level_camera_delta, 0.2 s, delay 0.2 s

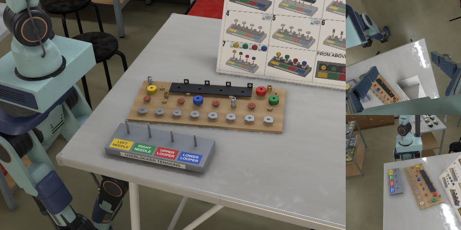R -140 555 1521, 0 100 0, 47 0 89, 138. Base. Camera 870, -5 63 77, 100 8 0

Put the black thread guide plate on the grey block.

R508507482500498500479 B500500500
